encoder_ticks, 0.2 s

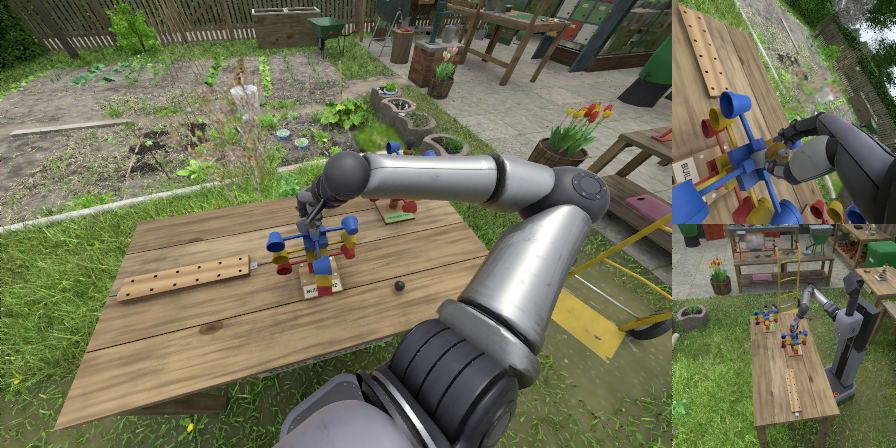R joints 153 73 43 134 -97 -66 54, 423 -178 260, -2 0 -100, 99 11 -2, 20, tips 13 24 104, 21 56 105, 6 59 105, -8 35 47. Torso joints 757. Base. Head -33 50. Camera 116 -43 645, 54 -35 -77, -54 -84 0
3784,2874,2538,3567,944,1294,2659,20,13,24,104,21,56,105,6,59,105,-8,35,47,757,0,0,2048,1673,2616

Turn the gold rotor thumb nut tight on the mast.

3761,2672,2549,3559,926,1118,3205,5,15,42,98,19,46,102,5,46,101,-8,35,48,757,0,0,2048,1674,2616
